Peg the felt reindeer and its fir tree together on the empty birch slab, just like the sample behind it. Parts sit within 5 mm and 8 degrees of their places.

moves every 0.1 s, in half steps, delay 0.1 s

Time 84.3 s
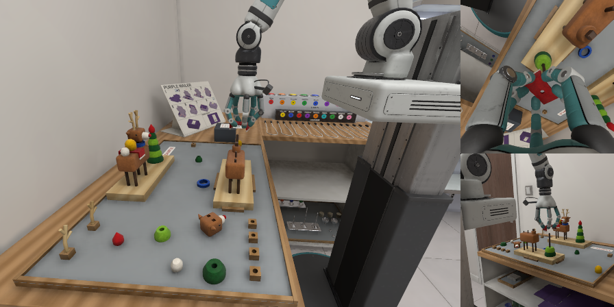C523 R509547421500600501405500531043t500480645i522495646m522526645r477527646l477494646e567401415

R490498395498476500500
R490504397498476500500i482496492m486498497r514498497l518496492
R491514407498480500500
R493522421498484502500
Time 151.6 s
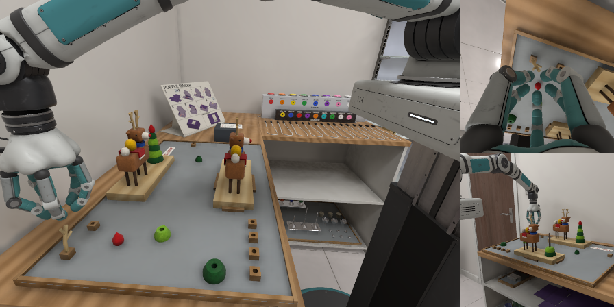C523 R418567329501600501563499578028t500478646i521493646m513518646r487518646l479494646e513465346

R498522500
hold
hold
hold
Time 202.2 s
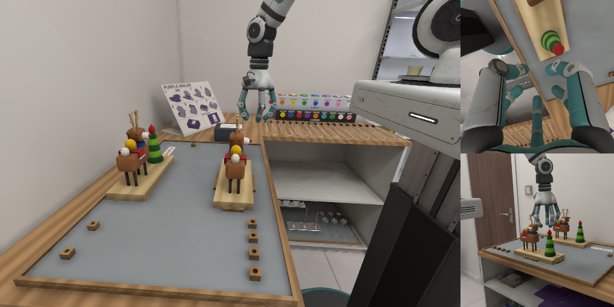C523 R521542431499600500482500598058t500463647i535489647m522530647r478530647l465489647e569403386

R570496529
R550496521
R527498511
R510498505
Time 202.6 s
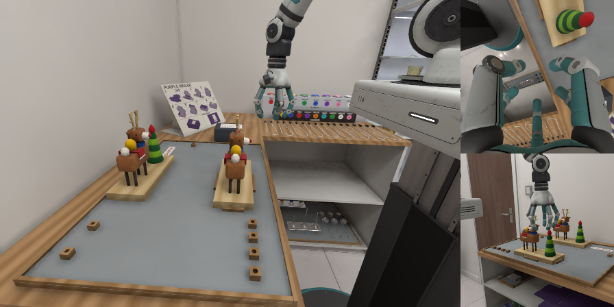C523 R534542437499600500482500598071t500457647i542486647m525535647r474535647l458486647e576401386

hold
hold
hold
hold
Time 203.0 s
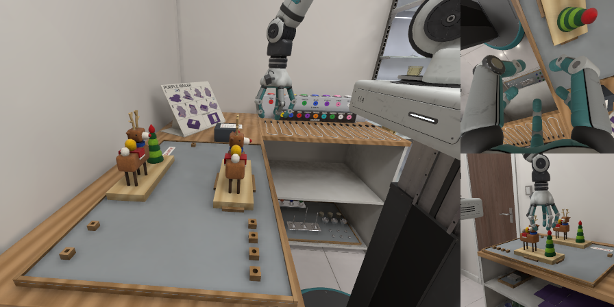C523 R535542437500600500482500598071t500456647i542486647m526535647r474535647l458486647e577401386

hold
hold
hold
hold
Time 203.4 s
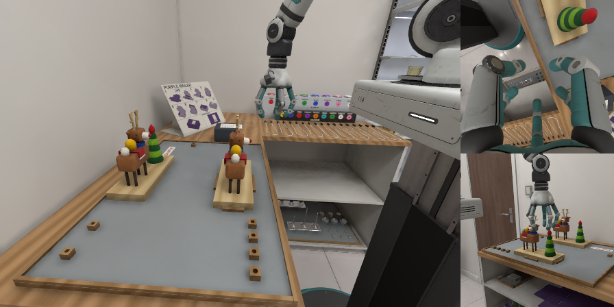C523 R535542437500600500482500598071t500456647i542486647m526535647r474535647l458486647e577401386

hold
hold
hold
hold
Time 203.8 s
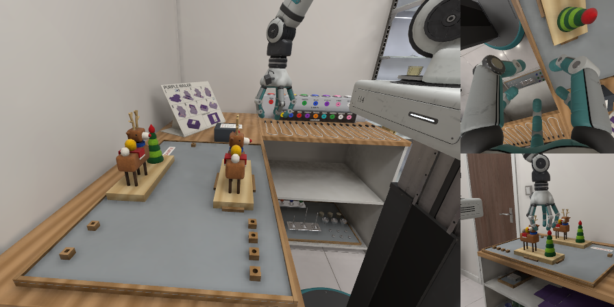C523 R535542437500600500482500598071t500456647i542486647m526535647r474535647l458486647e577401386

done
